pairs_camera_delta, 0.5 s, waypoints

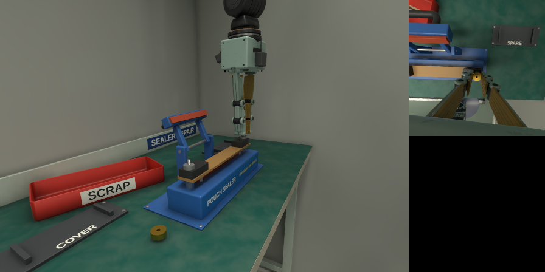R 116 -29 661, 3 97 23, 61 -20 77, 24. Camera 257, -3 -97 -23

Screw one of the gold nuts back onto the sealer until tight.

position x=+0 y=+0 z=+0 rotation rx=+0.0 ry=-1.5 rz=-0.4 grip=+11
